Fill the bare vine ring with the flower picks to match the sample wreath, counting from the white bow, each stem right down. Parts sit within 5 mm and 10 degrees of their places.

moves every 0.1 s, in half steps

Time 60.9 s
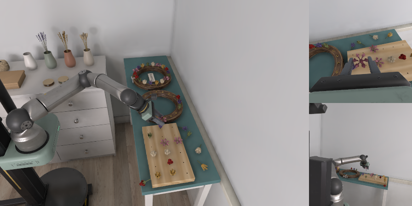C541 R520696441570571505506500400044e410672495

R553502594500486500500e502504499
R552500592500486500500e502506499
R555498593501486497500
R555502593501486497500
R551508589500486500500
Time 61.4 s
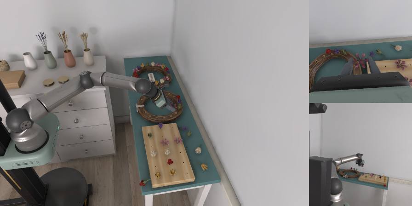C541 R535696467569571514520500402044e412673493

R547512582500488500500
R537520562502490499500
R524526539502492499500e514520488
R512522521
R505514506
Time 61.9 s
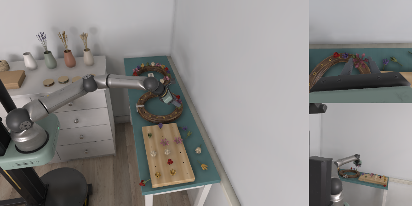C541 R542701480568571519526500404044e416676490

R500508500
hold
hold
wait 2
R500510500
R500522500
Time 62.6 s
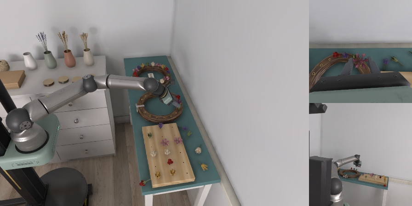C541 R542702480568571519526500404044e416677490

R500530500
R500532500
R500532500
R500530500
R502530499
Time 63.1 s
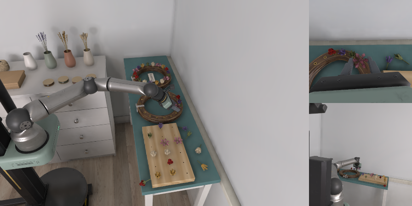C541 R542712480568571519526500404044e415681491

R500528500
R500524500
R500520500
R500512500
hold
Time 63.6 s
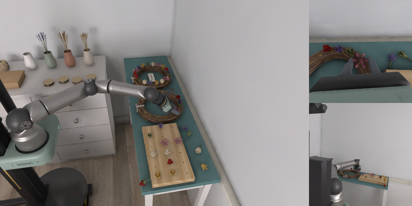C541 R543718480568571519526500404043e415683491

hold
hold
R500500500500500500505
hold
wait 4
R500490500
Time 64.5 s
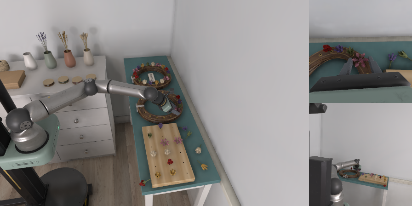C541 R543718480568571519526500404048e415683491

R500472500
R498450496e503482496
R496432487500502500500
R485434465500506500497
R471454432500510500500
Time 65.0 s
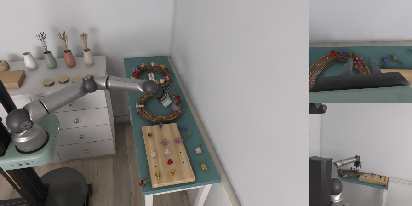C541 R541704476569571517524500403045e415677491

R462478414500512500497
R458492407500514500500e491496509
R458498405500516500497e493506508
R458502405498516501500
R459500404498514501497
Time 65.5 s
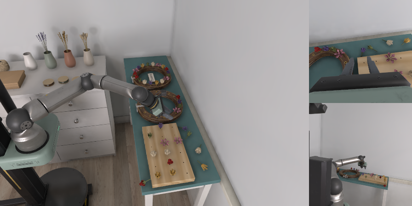C541 R531701453571570509512500401039e412675493

R459502404500514500500
R459500404500516500500e507498492
R458500405499516503500e512500488
R458502405499514503500e514496484
R458502405500514500500e517496480
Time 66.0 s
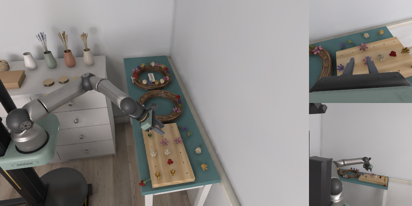C541 R518701424571571498497500400036e415674490

R461504408500514500500e519502480
R464510413500514500500
R470518430500512500500
R479526452500508500500
R487524473
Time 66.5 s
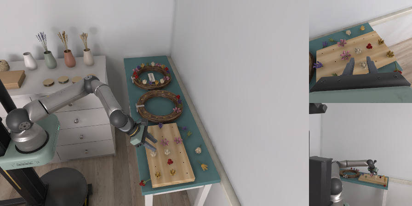C541 R508705403570570490486500401036e420674485

R495518489
R499510498
hold
hold
hold
R501518502
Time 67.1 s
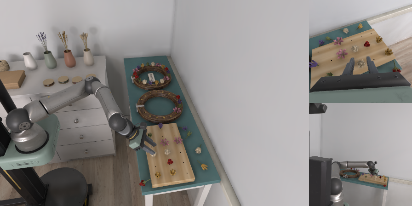C541 R508707401570570490486500401036e420675484

R501536502e501524502
R502544499e500532504
R502540499e501526502
R500526500
R498518501
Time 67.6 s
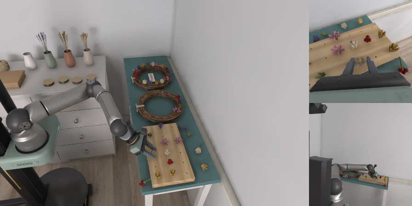C541 R508717401570571490485500401036e420681485

R500508500
hold
hold
R500500500500502500497
hold
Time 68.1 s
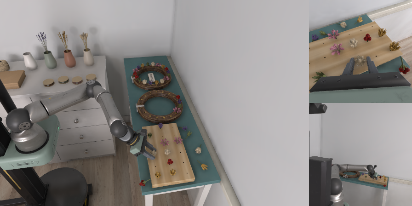C541 R508718401570570489485500401034e420682485

R500500500500500500497
hold
R500498500500500500497
hold
R501500502500500500497
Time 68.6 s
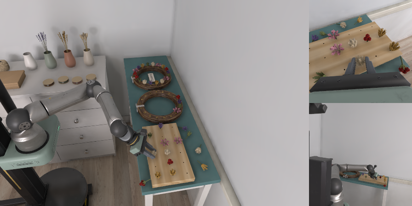C541 R508718401570570489485500401028e420682485

hold
R500498500500500500497
R500480500
R500458500
R500432500e500464496
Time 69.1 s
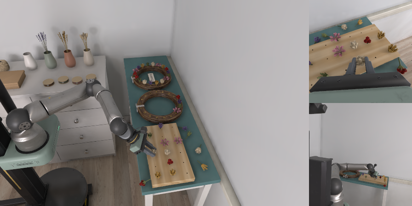C541 R508713401570570489485500401024e420679485

R503416505500498500500e498460496
R513424536500494500500e488464508
R526446572501488502500e480474519
R533470593498486501500e477488525
R536488600500484500500e476500528
